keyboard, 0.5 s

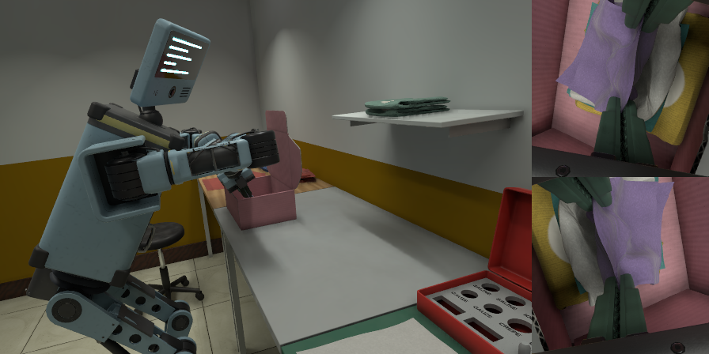R -98 377 1231, 34 90 27, 88 -40 25, 2. L -124 378 1312, 44 90 -2, -87 42 -26, 3. Base. Camera 466, -2 24 97, 100 10 0

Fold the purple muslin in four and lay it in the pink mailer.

R> a2 f2 j1 x2 L> a2 f2 s1 j1 x3
